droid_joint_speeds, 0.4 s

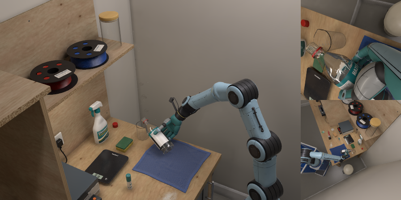R joints -19 11 18 104 57 45 35, 771 383 100, -31 90 -30, 49 -12 -86, 59, tips 18 16 148, 25 93 149, 4 92 149, -15 91 145, -33 90 130. Camera -717 724 1400, 80 -17 -57, -25 -97 -5

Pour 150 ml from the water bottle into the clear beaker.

[0.00, 0.10, -0.07, -0.08, -0.22, 0.19, 0.32, 0.62, -0.004, 0.009, -0.003, -0.002, -0.008, -0.002, 0.002, -0.005, -0.001, -0.002, 0.005, 0.000, 0.000, -0.007, 0.000]
